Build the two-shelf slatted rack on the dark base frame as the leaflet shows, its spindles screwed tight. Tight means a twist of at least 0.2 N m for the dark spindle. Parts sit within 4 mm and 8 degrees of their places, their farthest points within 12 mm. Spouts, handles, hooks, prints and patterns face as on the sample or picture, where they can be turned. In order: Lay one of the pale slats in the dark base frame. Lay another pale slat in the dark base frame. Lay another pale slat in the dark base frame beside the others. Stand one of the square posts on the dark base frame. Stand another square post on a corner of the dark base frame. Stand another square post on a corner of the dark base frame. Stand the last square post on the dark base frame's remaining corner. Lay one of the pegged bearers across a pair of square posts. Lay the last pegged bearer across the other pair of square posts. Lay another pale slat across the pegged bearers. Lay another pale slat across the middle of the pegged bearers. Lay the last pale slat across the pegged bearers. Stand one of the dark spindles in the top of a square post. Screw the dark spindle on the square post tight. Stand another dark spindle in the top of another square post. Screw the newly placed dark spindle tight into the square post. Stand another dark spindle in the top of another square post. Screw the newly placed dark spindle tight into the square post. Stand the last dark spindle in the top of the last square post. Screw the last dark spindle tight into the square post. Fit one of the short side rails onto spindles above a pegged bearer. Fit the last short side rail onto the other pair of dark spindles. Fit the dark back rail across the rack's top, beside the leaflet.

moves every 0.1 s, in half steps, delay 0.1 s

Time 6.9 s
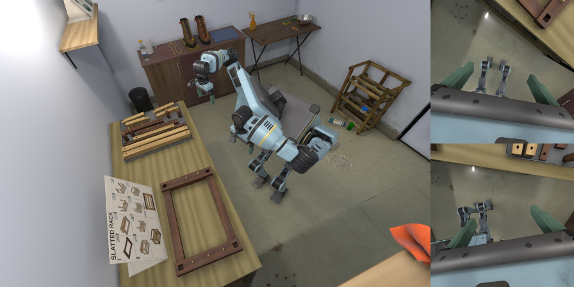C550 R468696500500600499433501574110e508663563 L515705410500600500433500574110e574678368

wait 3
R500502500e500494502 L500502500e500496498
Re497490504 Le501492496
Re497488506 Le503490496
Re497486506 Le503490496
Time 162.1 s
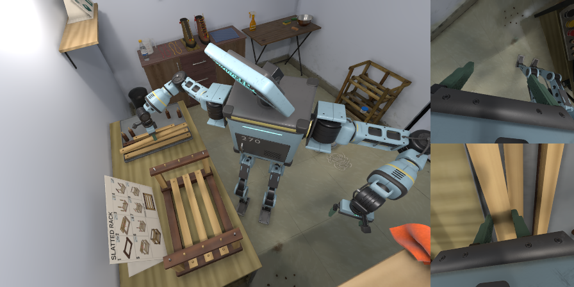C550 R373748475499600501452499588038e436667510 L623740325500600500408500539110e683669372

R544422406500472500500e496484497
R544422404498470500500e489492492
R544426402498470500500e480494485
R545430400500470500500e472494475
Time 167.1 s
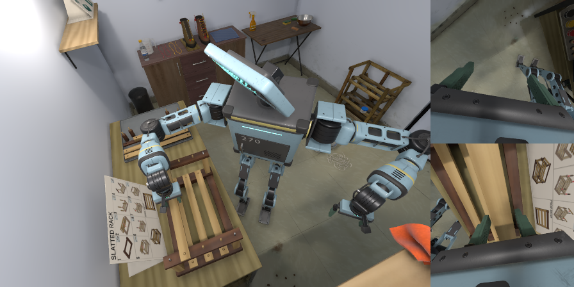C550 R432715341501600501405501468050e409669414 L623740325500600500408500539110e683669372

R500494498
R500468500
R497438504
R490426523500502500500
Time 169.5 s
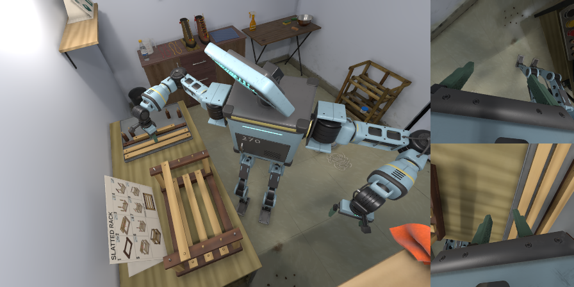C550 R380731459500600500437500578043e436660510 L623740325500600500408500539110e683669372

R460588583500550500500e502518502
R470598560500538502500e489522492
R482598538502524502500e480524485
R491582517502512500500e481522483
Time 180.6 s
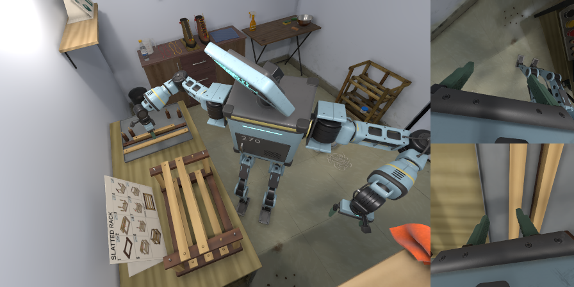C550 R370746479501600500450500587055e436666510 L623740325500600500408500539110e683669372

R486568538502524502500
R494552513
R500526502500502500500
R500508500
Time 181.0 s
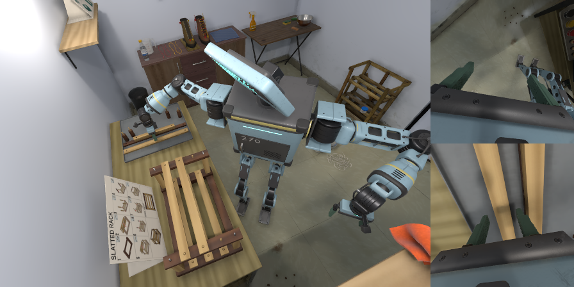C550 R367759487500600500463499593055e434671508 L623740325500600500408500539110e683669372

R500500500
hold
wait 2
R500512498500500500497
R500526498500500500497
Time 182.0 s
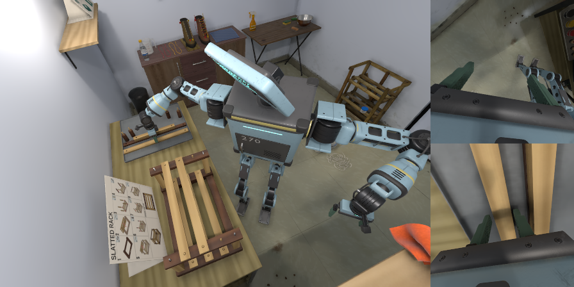C550 R367765486500600500463500593045e432673506 L623740325500600500408500539110e683669372

R500508500
hold
hold
R500500500500500500460
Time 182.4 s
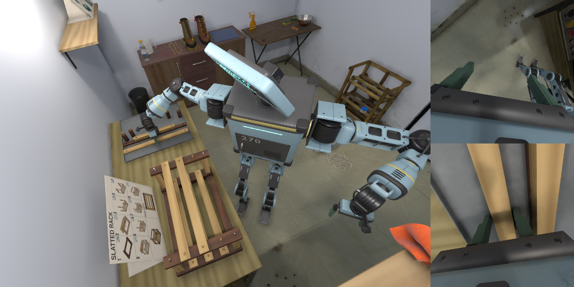C550 R367768486500600500463500593045e431674505 L623740325500600500408500539110e683669372

R500500500500500500460
R500500500500500500460
R500500500500500500490
R500500500500500500490
R500500500500500500490
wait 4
R503472496e509492509
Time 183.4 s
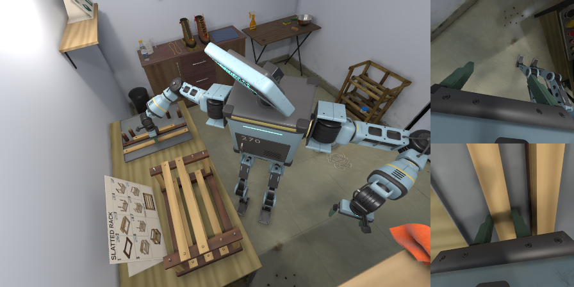C550 R367768486500600500463500593038e431674505 L623740325500600500408500539110e683669372

R506442487e519482519
R521422459e521470522
R535418431500498500500e518466517
R542418416e514470512
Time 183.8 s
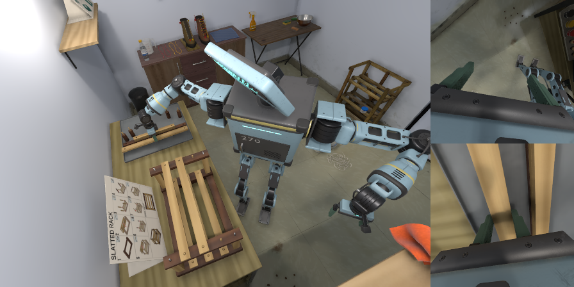C550 R369758482500600500463500593038e434670509 L623739325500600500408500539110e683669372

R543418412500496500500
R545418410500496500500
R547422408500494498500
R549424407498492500500e487492490
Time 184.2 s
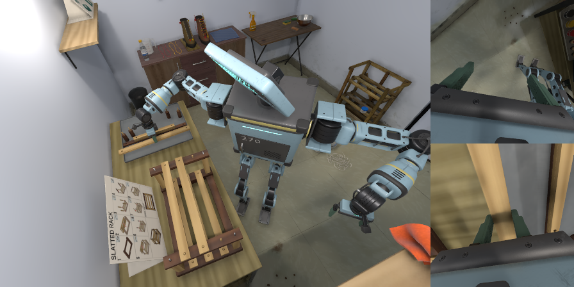C550 R379740463499600501461499592038e436664510 L623739325500600500408500539110e683669372

R551426407498488500500e482498485
R555430408500486500500e473498477
R558432406500484500500e465500468
R560434406500480500500e460500461
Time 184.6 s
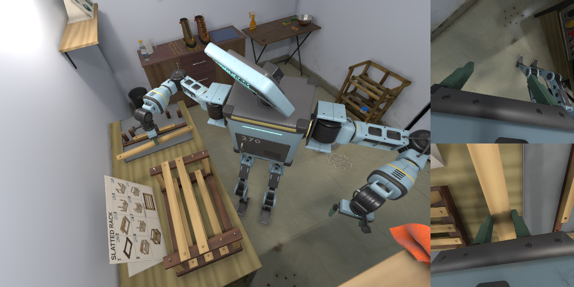C550 R390724443499600501454499589038e432662507 L623740325500600500408500539110e683669372

R564438407500478498500e453502452
R566442407500476498500e448500443
R566444407500472500500e444502430
R570450406500468500500
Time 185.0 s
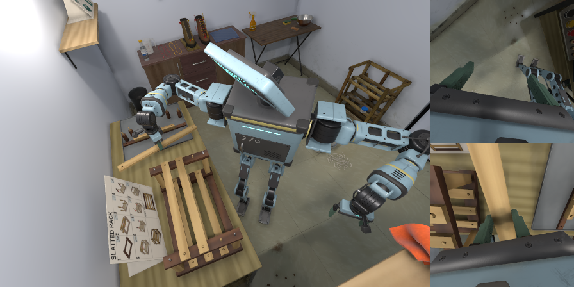C550 R403710422500600501440499580038e422662496 L623739325500600500408500539110e683669372

R574452407498466500500
R578456407500462500500
R580458408500460500500
R582464408500456500500
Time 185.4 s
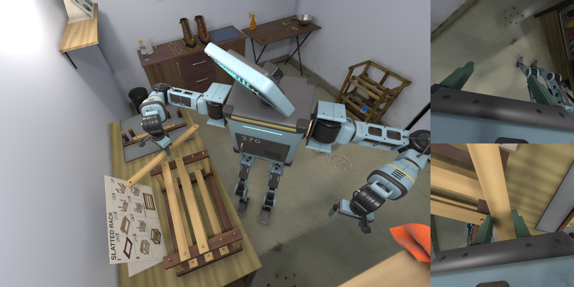C550 R419700402499600501422499562038e410662476 L623740325500600500408500539110e683669372

R584468408500454500500
R588472409500452500500e486484362
R591476411500448498500
R591480413498444500500
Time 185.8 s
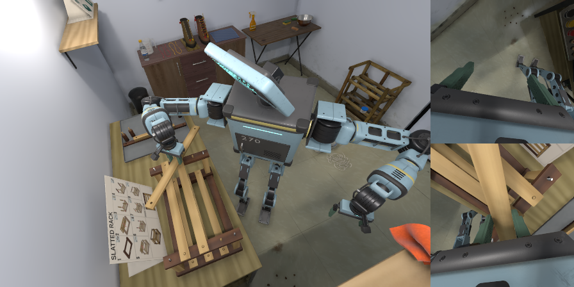C550 R438693382499600501405499532038e403660446 L623740325500600500408500539110e683669372

R593486414498442500500e525478368
R593502416500442498500e534474380
R586524421500448498500e537488395
R564556439500460498500
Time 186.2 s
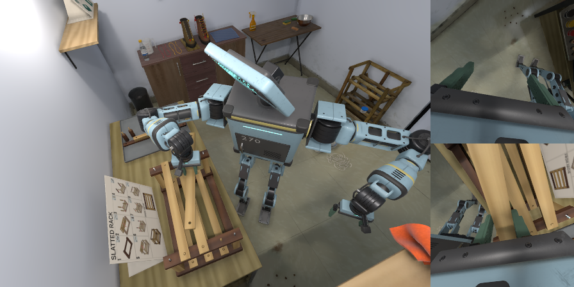C550 R458690363500600501401500489038e408656418 L623740325500600500408500539110e683669372

R541576462500474498500
R519572483
R505554497500498498500
R500528500
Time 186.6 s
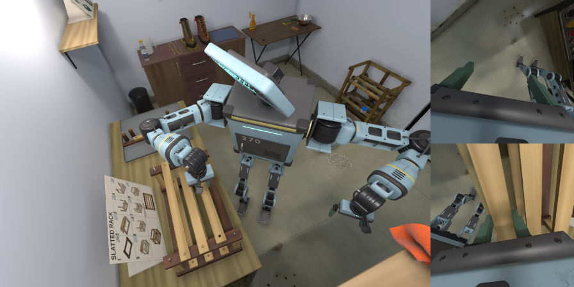C550 R468704353501600501405501468038e413661405 L623740325500600500408500539110e683669372

hold
R500500500
hold
hold
R500504500498500500500
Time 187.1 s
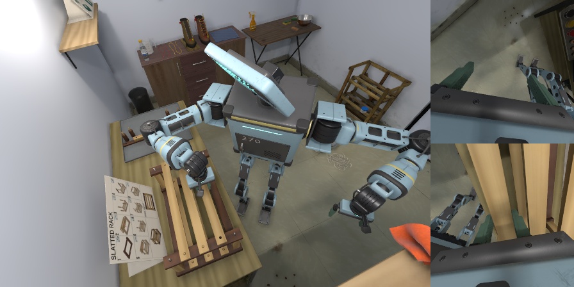C550 R468708353501600501405502468038e413663406 L623740325500600500408500539110e683669372

R500508500
R500512500
R500514500
R500520500
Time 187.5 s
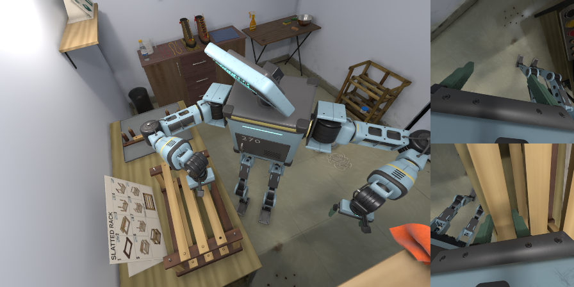C550 R468710353502600500405502468038e412664406 L623740325500600500408500539110e683669372

R500524500
R500528500
R500526500
hold
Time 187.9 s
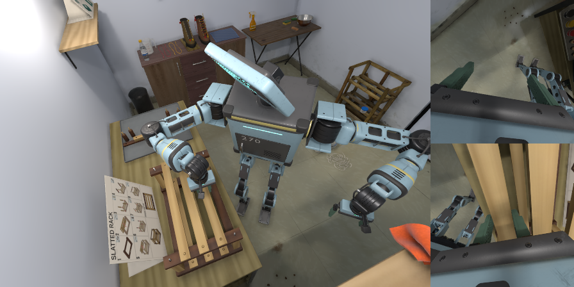C550 R468714353501600500405501468038e412666406 L623739325500600500408500539110e683669372

hold
R500514502
R500508502
hold
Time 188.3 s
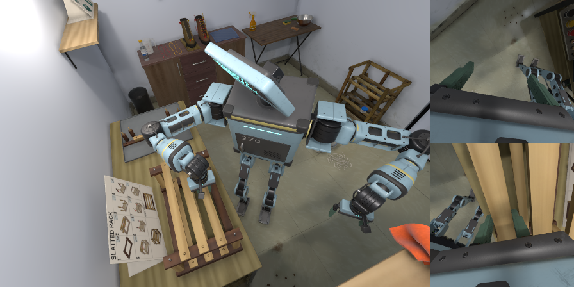C550 R468714353501600500405501468038e412666406 L624740325500600500408500539110e683669372

hold
hold
R500506500500500500510
R500502500500500500515
hold
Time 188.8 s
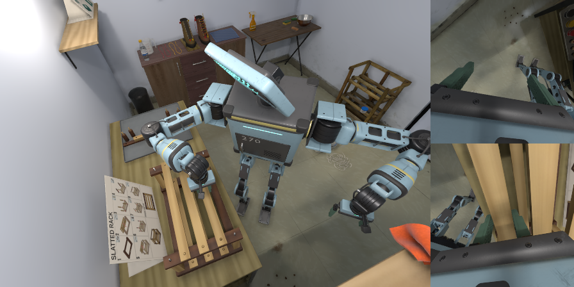C550 R468714353501600500405501468045e412666406 L623740325500600500408500539110e683669372

R500494500
R500480500
R500460500e500474500
R500448500
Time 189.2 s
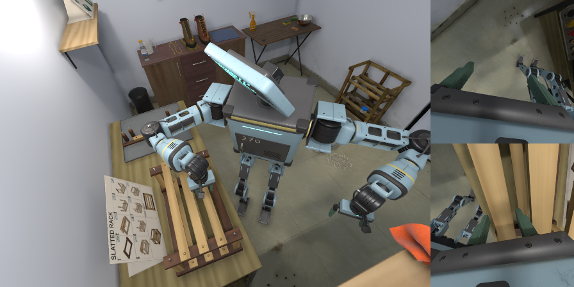C550 R468711353502600500405501468053e412664406 L623739325500600500408500539110e683669372

R500444500
R500454500
R500466500
R500484500
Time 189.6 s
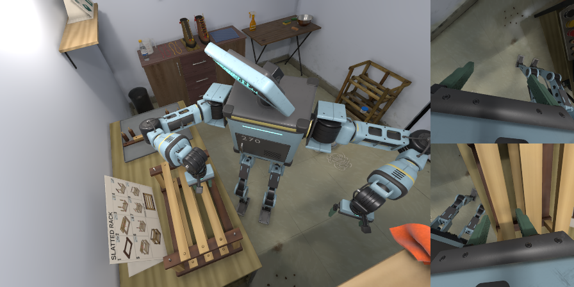C550 R468701353501600500405501468053e413660406 L623740325500600500408500539110e683669372

R500494500
hold
hold
B500500499
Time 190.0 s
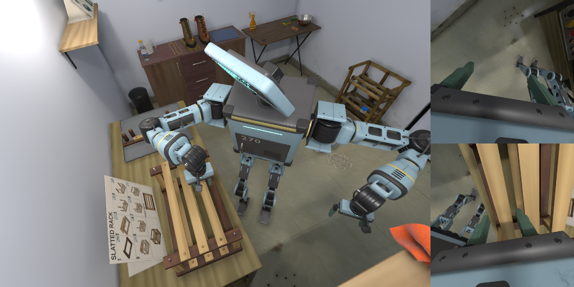C550 R468699353502600500405502468053e413659406 L623740325500600500408500539110e683669372

B499499490
B498498473
B497497455
B497496444
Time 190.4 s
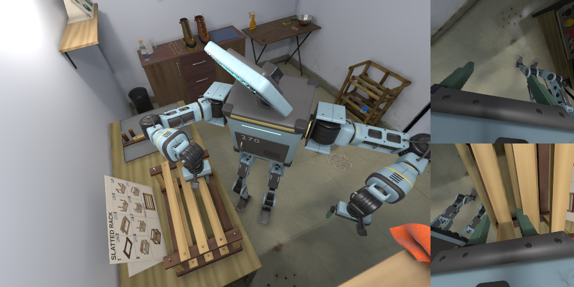C550 R464699358501600500404501473053e412659411 L618740322500600500410500544110e681669367

B496496441
B496496445
B497496457
B498498474
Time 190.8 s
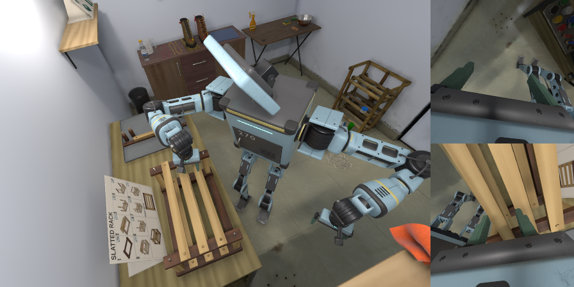C550 R452699376502600500401502490053e410659436 L598740314500600500419500558110e668669348

hold
hold
hold
hold
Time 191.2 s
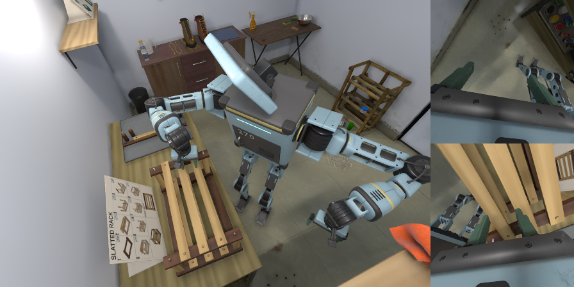C550 R451699379502600500400502493053e411659443 L595740313500600500420500561110e664669343

hold
hold
hold
R485502528500510500497
